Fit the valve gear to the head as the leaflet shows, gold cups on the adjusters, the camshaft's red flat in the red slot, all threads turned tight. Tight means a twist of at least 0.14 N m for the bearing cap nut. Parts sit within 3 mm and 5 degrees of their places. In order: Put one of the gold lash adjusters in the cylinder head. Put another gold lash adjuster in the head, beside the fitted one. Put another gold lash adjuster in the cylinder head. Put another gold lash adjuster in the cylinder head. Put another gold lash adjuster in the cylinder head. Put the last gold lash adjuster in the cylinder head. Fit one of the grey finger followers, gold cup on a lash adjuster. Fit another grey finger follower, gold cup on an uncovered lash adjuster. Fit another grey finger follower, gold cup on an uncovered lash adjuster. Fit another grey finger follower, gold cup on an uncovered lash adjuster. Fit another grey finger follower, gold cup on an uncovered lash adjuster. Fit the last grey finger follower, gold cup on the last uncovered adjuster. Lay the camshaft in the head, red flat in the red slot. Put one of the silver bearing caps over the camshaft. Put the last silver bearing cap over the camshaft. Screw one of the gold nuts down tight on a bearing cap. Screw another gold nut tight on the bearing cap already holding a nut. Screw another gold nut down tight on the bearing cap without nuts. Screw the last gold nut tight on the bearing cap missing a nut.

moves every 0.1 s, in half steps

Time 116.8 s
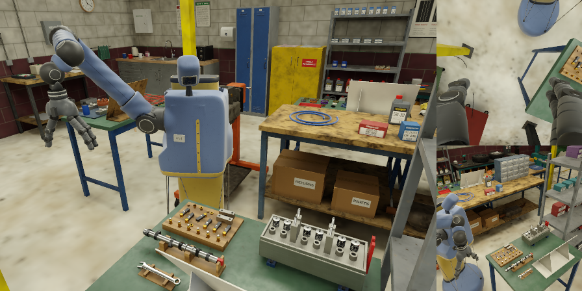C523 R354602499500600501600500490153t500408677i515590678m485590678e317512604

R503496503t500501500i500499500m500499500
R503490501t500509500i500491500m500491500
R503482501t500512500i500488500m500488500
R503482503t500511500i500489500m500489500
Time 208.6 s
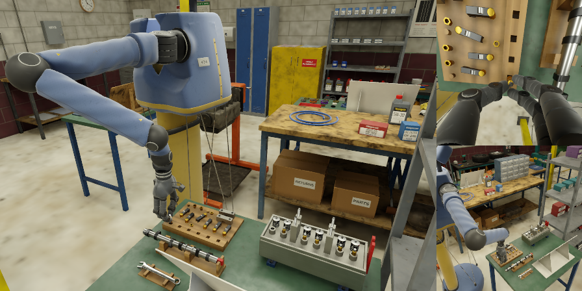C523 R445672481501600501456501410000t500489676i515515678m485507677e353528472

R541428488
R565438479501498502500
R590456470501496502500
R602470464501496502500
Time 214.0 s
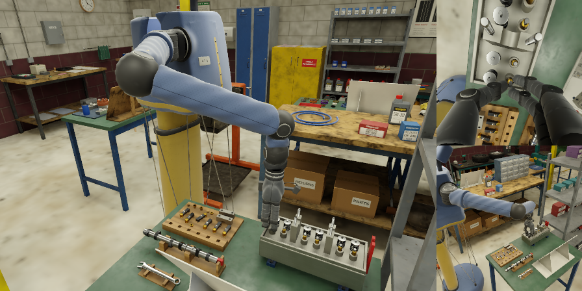C523 R541658447499600496469496405005t500485677i515517679m485509677e444527446

Rt500496500i500501500m500505501
Ri500499500m500505501
hold
Rm500503501
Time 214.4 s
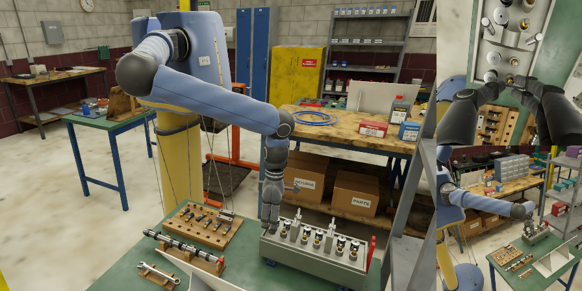C523 R541658447499600496469496405012t500482677i515518678m485515677e444527446

Ri500499500
hold
Rm500501500
R499490503
R499478503
R494466507
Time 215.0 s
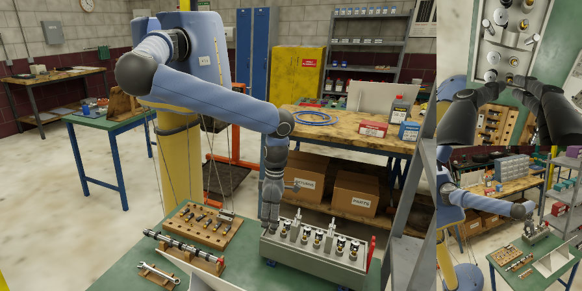C523 R541656447499600496469496405013t500482677i515517678m485517678e443527446

R487456515503502497500
R471464524506504495500t500492500i500508500m500509500
R454488534511506495500t500483500i500517500m500517500
R438516546515508495500t500477500i500523500m500523500
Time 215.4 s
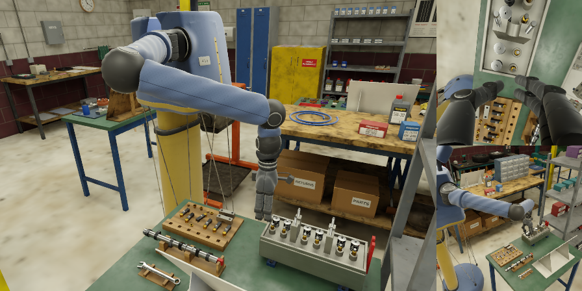C523 R535650452501600500467500406026t500475677i515523678m485523678e433525446

R428534553516510492500
R421542558518512492500
R418542562520512491500
R423540562520510491500
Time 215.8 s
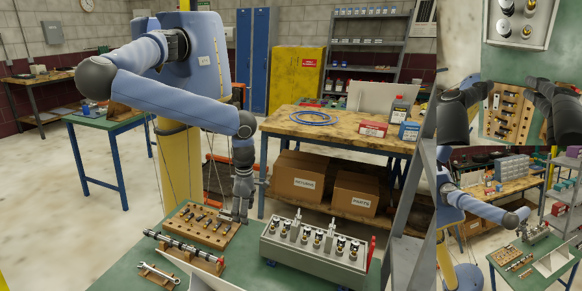C523 R519659464507599512459514410060t500458677i515540678m485540678e413531448

R427536558519510493500
R441536545515508495500
R461542529511506495500
R480540518
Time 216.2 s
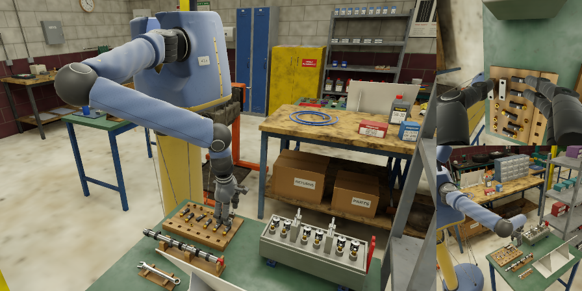C523 R506667473512597522455525414061t500458677i515541678m485541678e399535451

R493534508
R501522502
hold
R499498503500500500500
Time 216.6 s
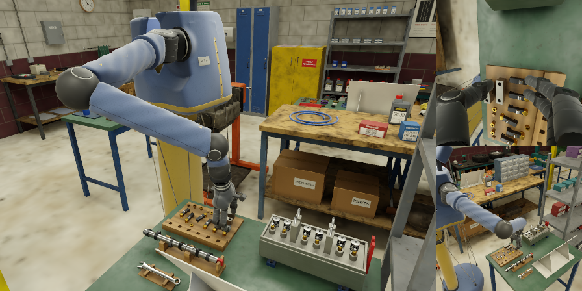C523 R505673474513596523455526415061t500458677i515541678m485541678e399538451

hold
hold
hold
hold
hold
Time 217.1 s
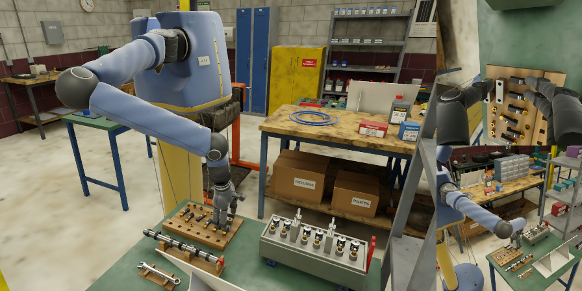C523 R505673474513596523455526415061t500458677i515541678m485541678e399538451

R499504503
R499510503500498500500
R499514503
R501516502
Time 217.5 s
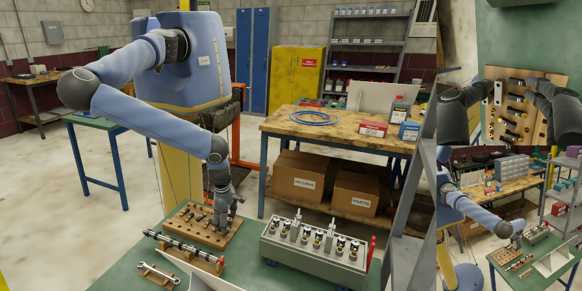C523 R505676474512596524455527415061t500458677i515541678m485541678e400539451

R499516503
R499512503
R509504505
R519502509
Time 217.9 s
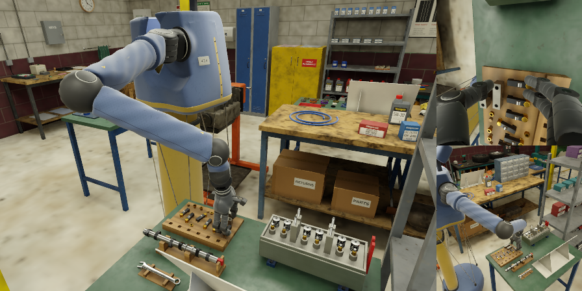C523 R506678474512597523455526415060t500458677i515540678m485540677e402540451

R525500511
R525500511502502499500i500502500m500502501
R515492509500502500500
R504484505496504502500
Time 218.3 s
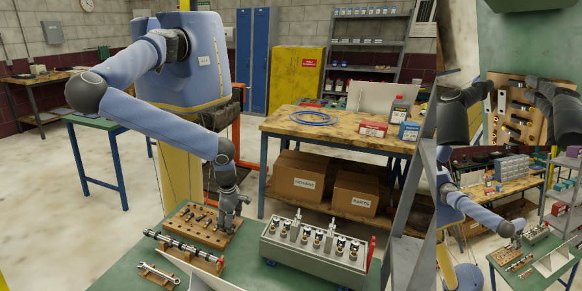C523 R510677475512597522454525415061t500458677i515541678m485541678e406541450

R496482500490510507500
R488488499482516513500i500500501m500499500
R488492499477520517500i500499500
R490496498475522518500i500499500
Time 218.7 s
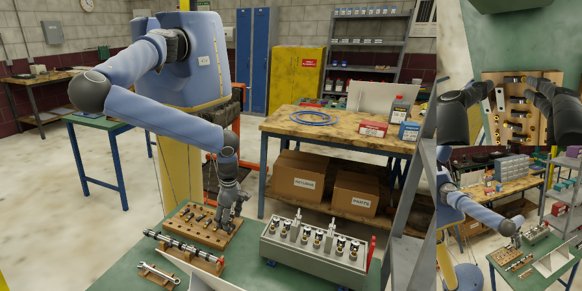C523 R508675474505600508442509419061t500458677i515541678m485541678e409540449

R493500499482514513500
R496502502490506507500
R498500501495504503500
hold
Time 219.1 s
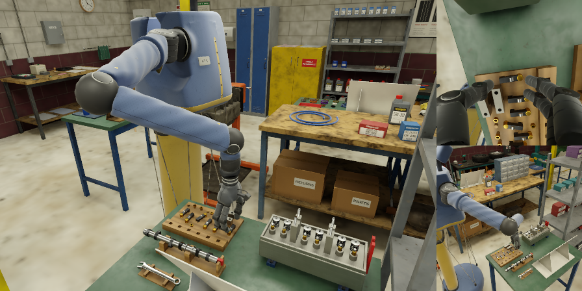C523 R507676473501600501437501423061t500458677i515541678m485541678e413541449

R499498503
hold
hold
hold
R498500501498496501500
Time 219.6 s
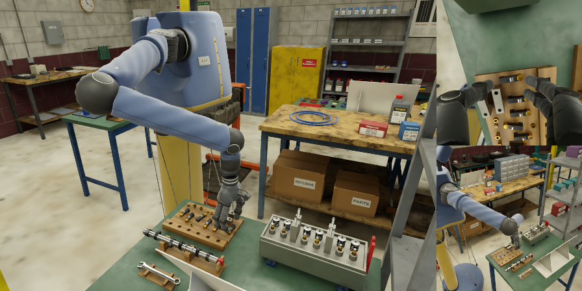C523 R507676473501600501437501422061t500458677i515541678m485541678e414541449

R496506500498492501500
R496516500500492500500
R496524502
R499524503
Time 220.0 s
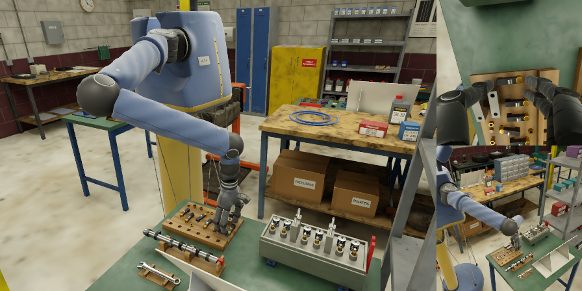C523 R506681472500600501441501420061t500458677i515541678m485541678e414542449

R500518504
R499508503
hold
R500502504
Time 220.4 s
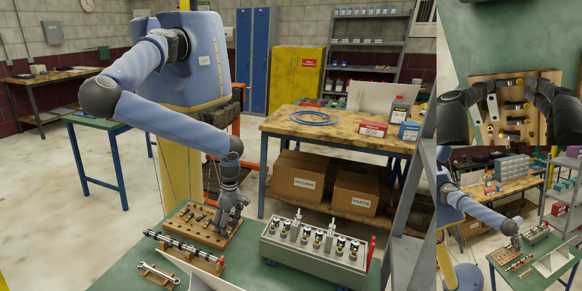C523 R506682472500600500441500420061t500458677i515540678m485540678e415544449

Rt500504500i500496500m500496500
Rt500505500i500495500m500495500
hold
Rt500505500i500495500
Rt500505500i500496500m500495500
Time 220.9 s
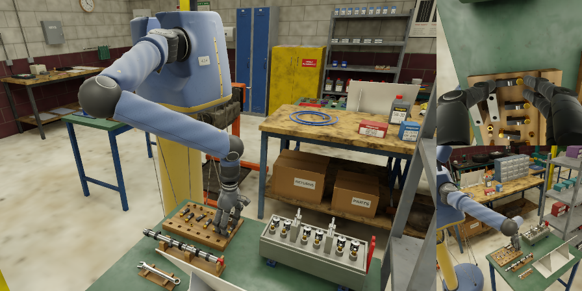C523 R506682472500600500441500420055t500461677i515537678m485539678e415544449

Rt500501500i500500501
Rm500495500
Rt500503499i500497500m500501500
Rt500507498i500495499m500499499
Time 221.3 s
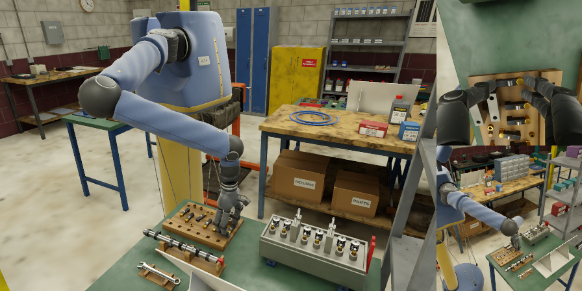C523 R506682472500600500440500420052t500462677i515537678m485535678e415544449

Rt500510498i500493499m500498500
Rt500508498
Rm500496499
Rt500507499m500496499
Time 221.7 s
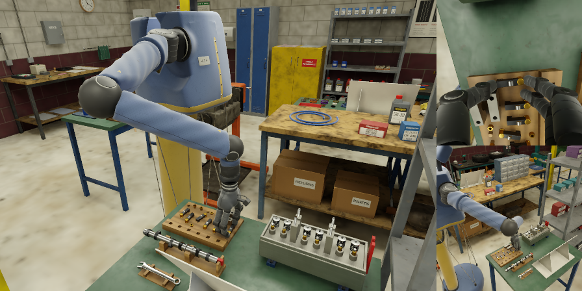C523 R506682472500600500441500420048t500465676i515537678m485533677e415544449

hold
Ri500492499
R499500503
R499490503
R501474502
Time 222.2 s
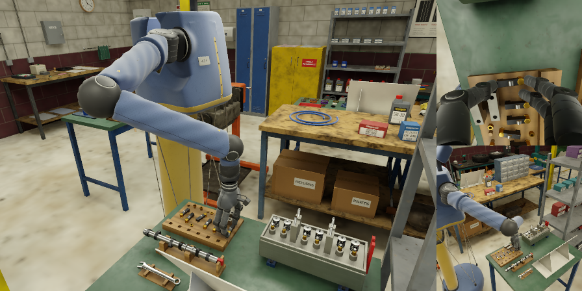C523 R506681472500600500441500420047t500465676i515538678m485531677e415543449

R508448498i500489498m500499500
R515428495
R533420485
R553422476
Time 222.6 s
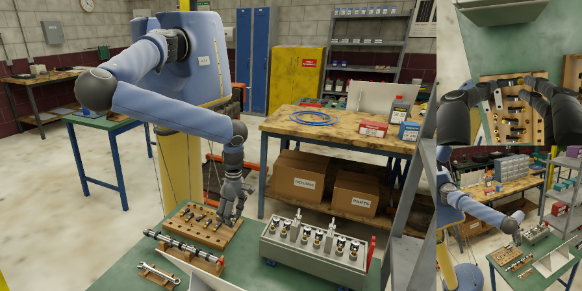C523 R511667470501600500441501420047t500465676i515538678m485530677e414538448

R570430466
R578438460501502502500
R583442460
R583442460
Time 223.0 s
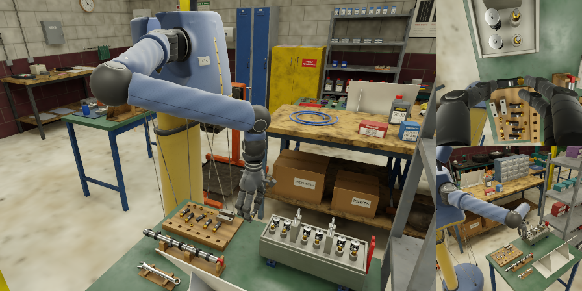C523 R528654461500600501440501420046t500465676i515538678m485530677e426534446

R580440459498502501500e566476494
R580440459e571470496
R581440460
R584442461e587418502
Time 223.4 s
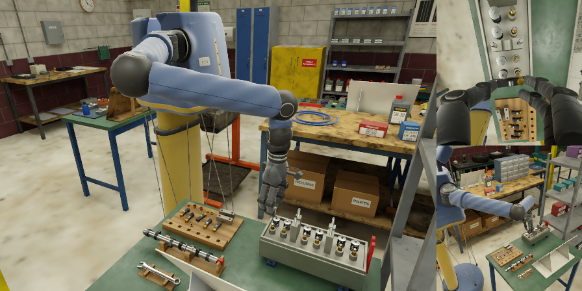C523 R546642451500600501439501421046t500465676i515538678m485530677e441528446

R581448460500502500500e591394506
R587442451e594410512
R588462453497502499500
R580504459
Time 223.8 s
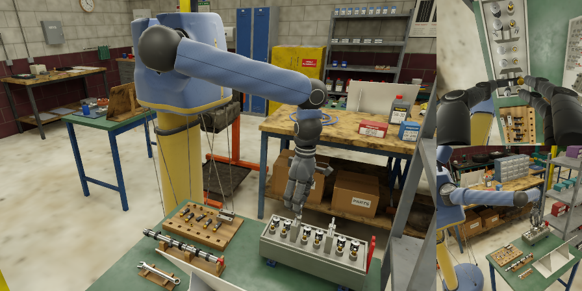C523 R565635442500600501438501422046t500465676i515538678m485530677e460512448

R575528461
R565548468
R542558481
R519560493
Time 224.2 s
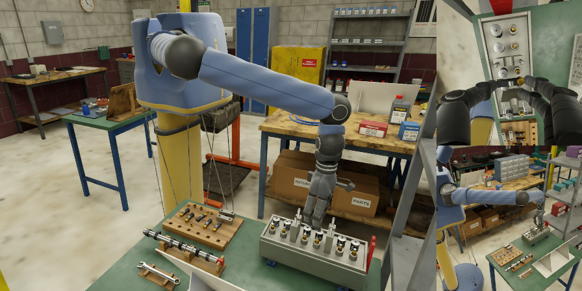C523 R577645435500600502438501422046t500465676i515538678m485530677e476518452

R504546500
R497532503
R497514503
hold
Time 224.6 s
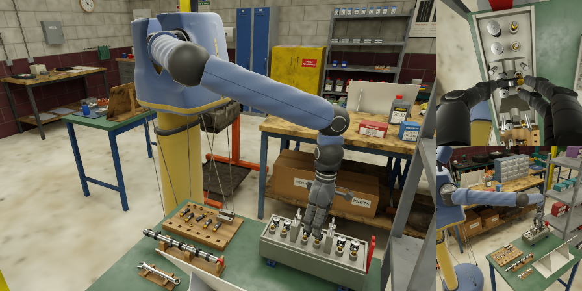C523 R577651435500600501438501422046t500465676i515538678m485530677e478522452

R500498504
hold
R500498504
hold
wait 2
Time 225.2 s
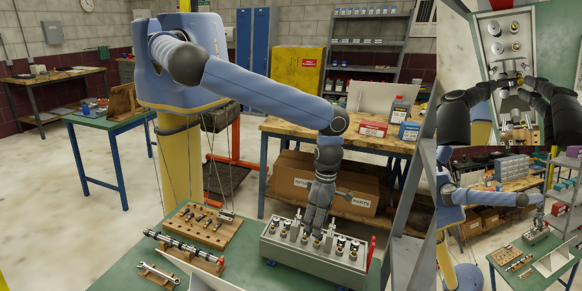C523 R577652435500600501438501422046t500465676i515538678m485530677e478523452

R499502503500502500500
R498508501500504500500
R498510501
R499508503
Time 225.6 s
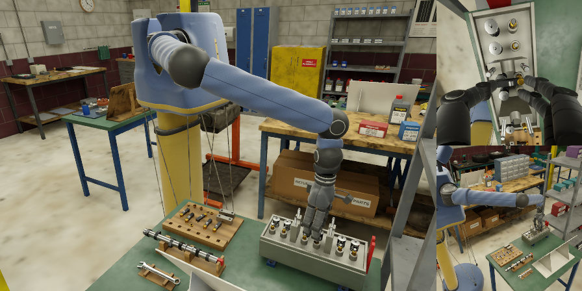C523 R577654435500600501437501423046t500465676i515538678m485530677e478524452

hold
hold
hold
Rt500504499i500494499
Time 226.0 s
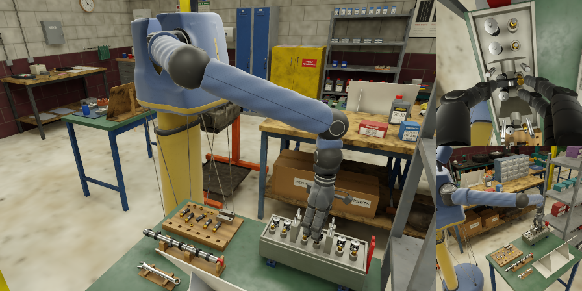C523 R577654435500600501437501423046t500465676i515537678m485530677e478524452

Rt500501500i500499500
Rt500499500i500501500m500501500
Rt500497500i500503500m500503500
Rt500496500i500504500m500505500
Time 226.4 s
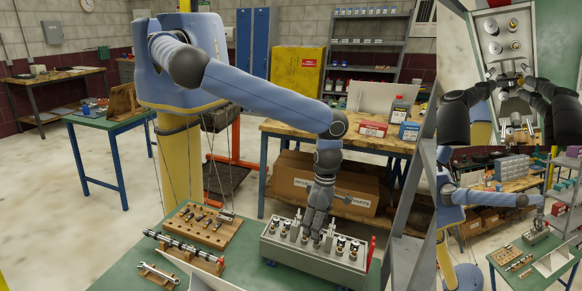C523 R577654435500600501437501423051t500463677i515540678m485531677e478524452

Rt500494500i500505500m500508501
Ri500503500m500508501
Rt500497500i500499500
hold
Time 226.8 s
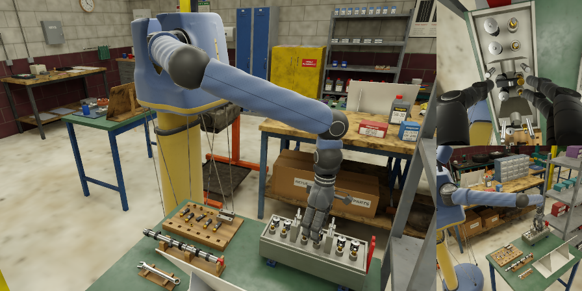C523 R577654435500600501437501423061t500458677i515542678m485539678e478524452

Rm500502500
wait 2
R499484503
R499466503
R494442507
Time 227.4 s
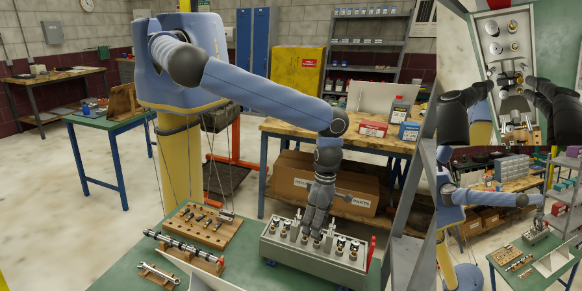C523 R577651434501600501437501423061t500458677i515541678m485540678e477523452

R484426514
R463426524502498499500e456460490
R441436534505496497500
R421462543507494497500
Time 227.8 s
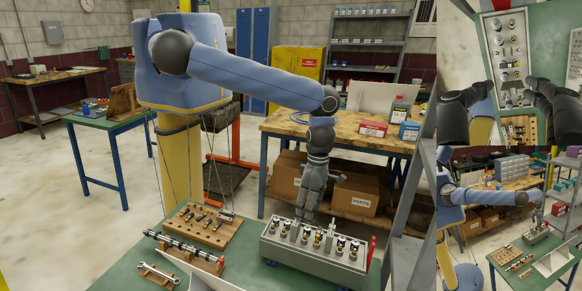C523 R569637439502600502438502422061t500458677i515541678m485540678e466514449

R411490550508494498500
R408516553510494498500
R409530555509494496500
R406536554507494497500e404520493
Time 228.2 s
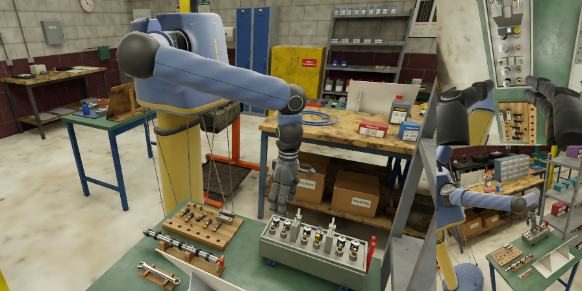C523 R550639449505600507442508419061t500458677i515541678m485540678e444516446

R404534555507494497500
R405534557509494496500
R404536555509494496500
R405536552507494497500
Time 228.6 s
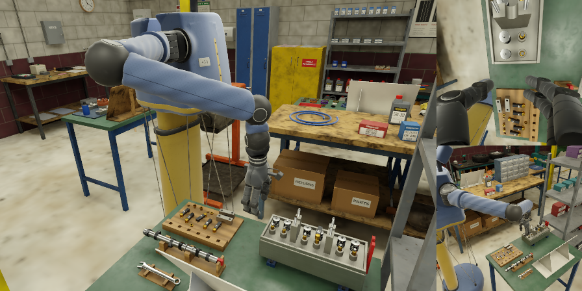C523 R529647461507599512446514417061t500458677i515541678m485540678e423521446

R406536554507494497500e410522511
R406536554509494496500e410516515
R406534554509494496500
R406534554506494495500
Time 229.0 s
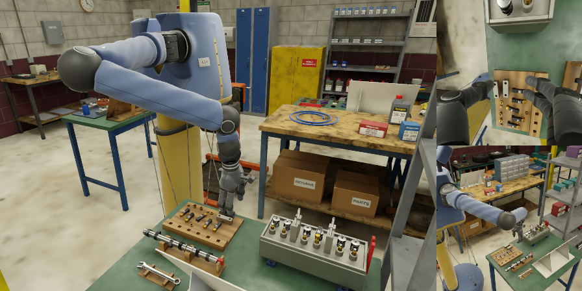C523 R508655472509598518450520416061t500458677i515541678m485540678e403524449

R408534553506494495500
R413532549507494497500
R423534544507496497500
R446540531
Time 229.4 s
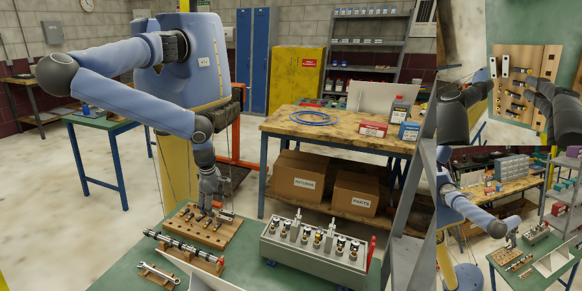C523 R490663482512597522454525415061t500458677i515541678m485540678e385529455

R471546518502498499500
R489544509502498499500e502510499
R497532503e507504497
R499514503
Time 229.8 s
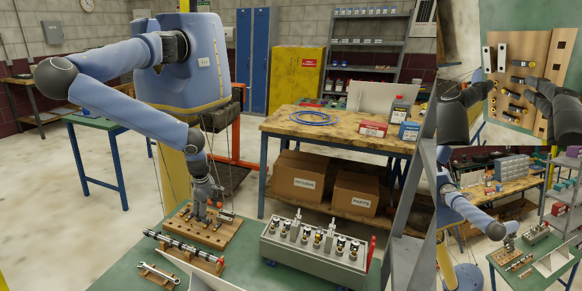C523 R486672484512596524455527415061t500458677i515541678m485540678e385531455

hold
hold
hold
hold
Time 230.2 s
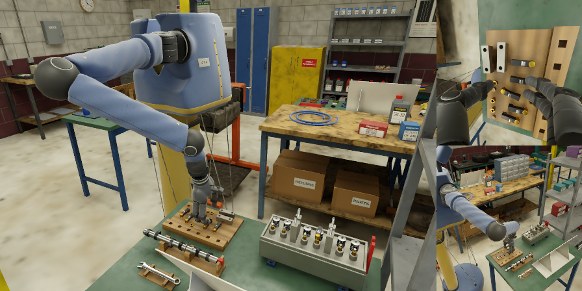C523 R486673484512596524455527415061t500458677i515541678m485540678e384531455

R501498502
hold
hold
R499504503
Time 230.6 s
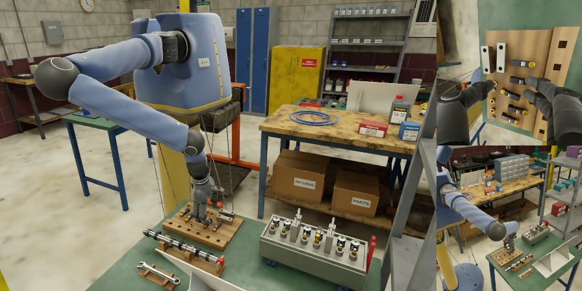C523 R486673484512596524455527415061t500458677i515541678m485540678e385531455

R498512501
R498518501
R498518501
R499514503
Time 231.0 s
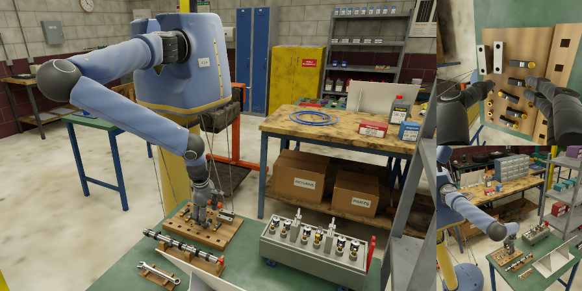C523 R485677484512596524455527415061t500458677i515541678m485540678e386533455

R502510504
R504504509
R508502516m500501501
R509502520
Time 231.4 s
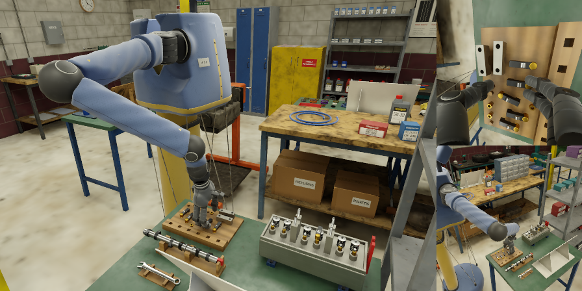C523 R486678485512596523455526415060t500458677i515541678m485540677e387533454

R508500518
R504492514500500500500m500501501
R499484507496504502500m500501501
R495484503490510507500
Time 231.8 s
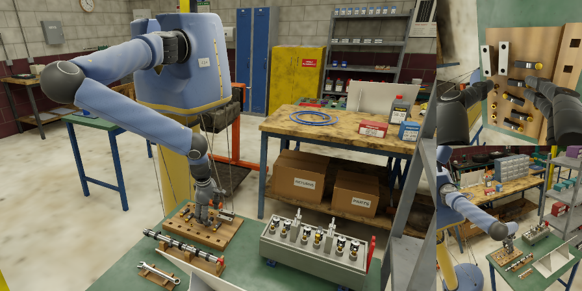C523 R487677487512597522454525415061t500458677i515541678m485541678e388533454

R491488500482516513500
R489492496474520516500
R492494497474522516500
R495500498482516513500
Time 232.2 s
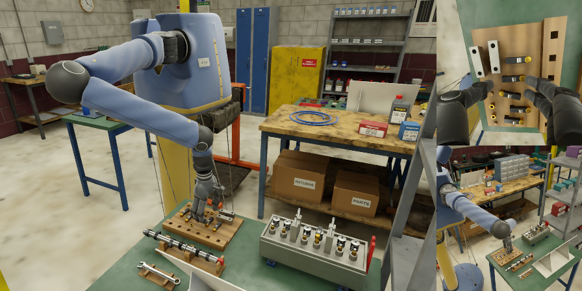C523 R485676486504600505440506420061t500458677i515541678m485542678e394533452

R496504500490508507500
Rm500499500
hold
R499496503498500501500
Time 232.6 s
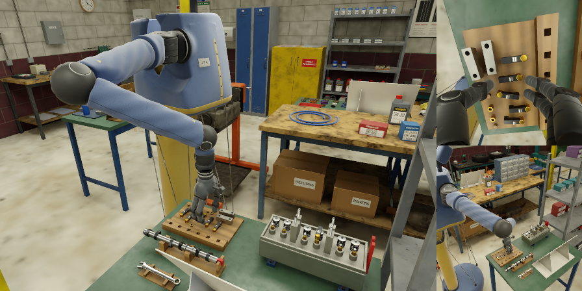C523 R484676485501600501438501422061t500458677i515541678m485541678e397534451

hold
R502498504
hold
hold
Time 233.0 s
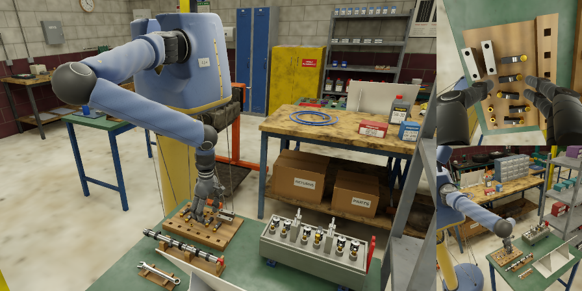C523 R484676485501600500437501422061t500458677i515541678m485541678e398534451

hold
R498500501500496500500e501498502
R498506501500492500500e500498500
R498516501500494500500e502502499
